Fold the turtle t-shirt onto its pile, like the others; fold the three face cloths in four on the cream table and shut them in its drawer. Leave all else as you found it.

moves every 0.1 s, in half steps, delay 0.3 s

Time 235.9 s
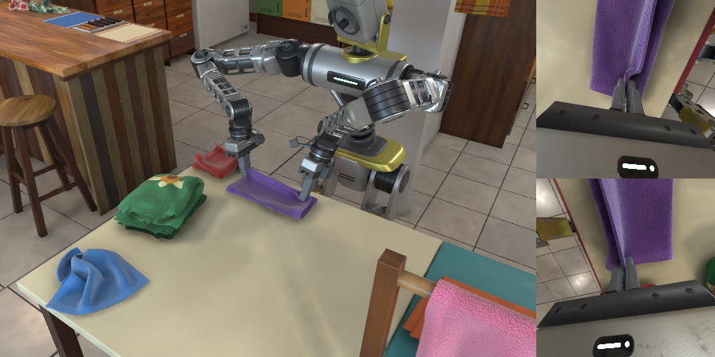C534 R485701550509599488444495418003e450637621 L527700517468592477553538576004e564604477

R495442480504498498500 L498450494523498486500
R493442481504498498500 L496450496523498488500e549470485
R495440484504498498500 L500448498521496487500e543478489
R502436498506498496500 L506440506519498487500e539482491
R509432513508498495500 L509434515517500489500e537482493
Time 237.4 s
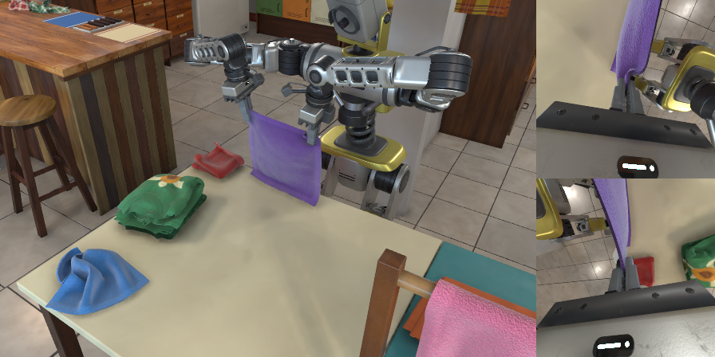C534 R489649552521598506446517417003e446621609 L532652524498598521553483583004e592586471

R529488546515500491500 L529488546513500491500
R525490542513500491500 L527490542513500491500
R518504527 L518504527508500495500
R509518513 L509518515
R505524508 L503524508
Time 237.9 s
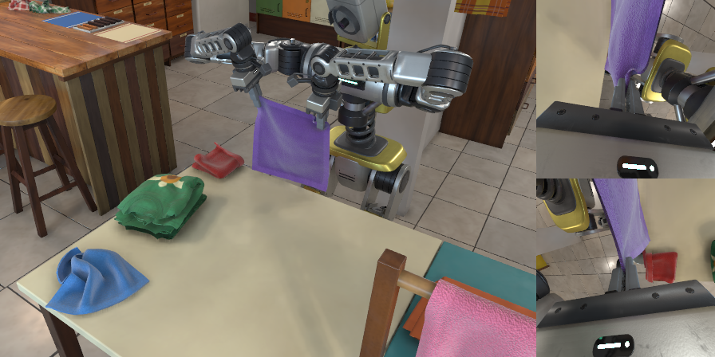C534 R497646565528594519448531420003e447620612 L540648536506594532551469580004e591586472

R505524508 L503524508
R506524506 L505524508
R502522504 L504522502
R489516485498500502500 L491516485498500502500e502500498
R478510466494500504500 L478512466494500504500
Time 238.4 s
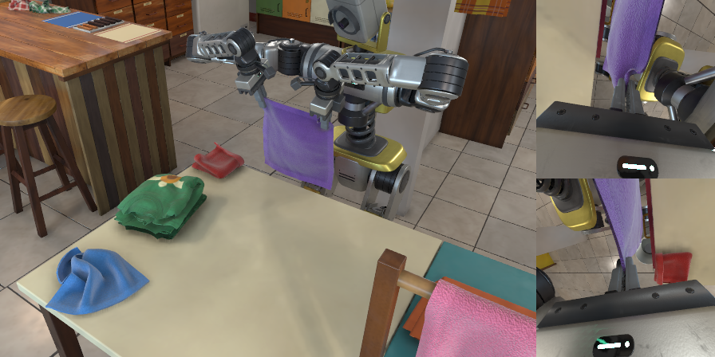C534 R499651568529594520449533421003e447622616 L543653540508594535551466579004e588588471

R473508458492500505500 L473508458492500505500
R473508458492500505500 L475508456492498505500
R475508458492500505500 L475506458492498505500
R473506458490500505500 L473506458492500505500
R473506458490500505500e497494488 L473508458492500505500
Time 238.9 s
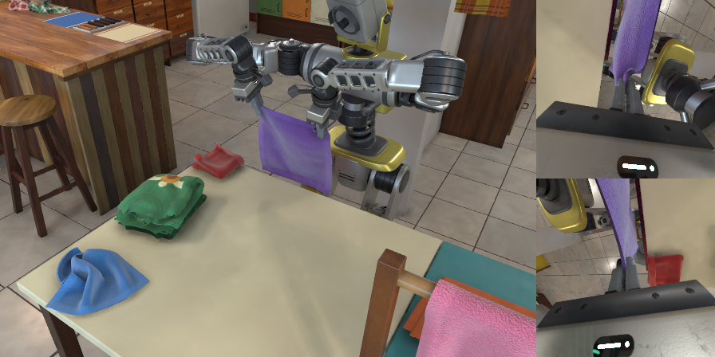C534 R495654562526595516448528419003e447624612 L538657533504595530552472581004e589589471

R473506458490500505500e499494484 L473508458491500507500
R473506458489500507500 L473508456489500507500
R473508458489500507500 L475508456490500505500e500494502
R473508458490500505500 L475506458490500505500
R475508458492500505500 L473508460491500507500
